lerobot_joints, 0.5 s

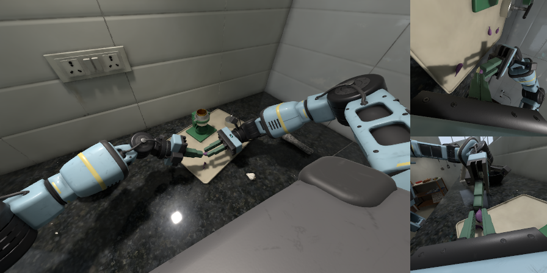R joints 118 53 -138 89 -159 -58 44, 476 -210 76, 2 98 -20, 100 -1 2, 15. L joints 94 8 -90 72 -50 42 24, 479 -171 80, -21 -86 -46, -4 -46 89, 0. Torso joints 440. Base. Head -27 45. Camera 167 -37 514, 63 -32 -71, -46 -89 0
{"right_j1.pos": 117.6, "right_j2.pos": 53.3, "right_j3.pos": -138.4, "right_j4.pos": 88.9, "right_j5.pos": -159.2, "right_j6.pos": -58.3, "right_j7.pos": 43.7, "right_grip.pos": 14, "left_j1.pos": 94.1, "left_j2.pos": 8.4, "left_j3.pos": -90.0, "left_j4.pos": 72.2, "left_j5.pos": -49.5, "left_j6.pos": 41.5, "left_j7.pos": 24.3, "left_grip.pos": 0, "t1.pos": 440.0, "forward.pos": 0.0, "left.pos": 0.0, "turn_left.pos": 0.0, "pan.pos": -27.1, "tilt.pos": 45.0}

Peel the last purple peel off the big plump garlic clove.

{"right_j1.pos": 117.6, "right_j2.pos": 53.3, "right_j3.pos": -138.4, "right_j4.pos": 88.9, "right_j5.pos": -159.2, "right_j6.pos": -58.3, "right_j7.pos": 43.7, "right_grip.pos": 23, "left_j1.pos": 94.2, "left_j2.pos": 8.4, "left_j3.pos": -90.1, "left_j4.pos": 72.2, "left_j5.pos": -49.6, "left_j6.pos": 41.5, "left_j7.pos": 24.4, "left_grip.pos": 0, "t1.pos": 440.0, "forward.pos": 0.0, "left.pos": 0.0, "turn_left.pos": 0.0, "pan.pos": -27.1, "tilt.pos": 45.0}
